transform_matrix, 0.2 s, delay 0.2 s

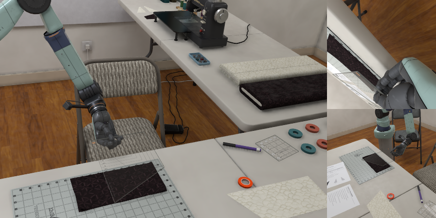R 521 194 796, 80 -55 24, 15 -21 -97, 0, tips 15 40 124, 20 53 125, 5 53 124, -12 51 121, -27 49 108. Camera 972 -646 1532, -27 80 -53, 92 37 10
matrix: -0.580 0.147 0.801 0.521 -0.809 -0.215 -0.547 0.194 0.092 -0.966 0.243 0.796; gripper: 0.000; thumb: 0.015 0.040 0.124; index: 0.020 0.053 0.125; middle: 0.005 0.053 0.124; ring: -0.012 0.051 0.121; little: -0.027 0.049 0.108

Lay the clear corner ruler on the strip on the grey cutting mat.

matrix: -0.587 0.152 0.795 0.489 -0.805 -0.213 -0.554 0.161 0.085 -0.965 0.247 0.753; thumb: 0.019 0.071 0.108; index: 0.019 0.034 0.116; middle: 0.005 0.045 0.121; ring: -0.012 0.049 0.120; little: -0.027 0.049 0.109
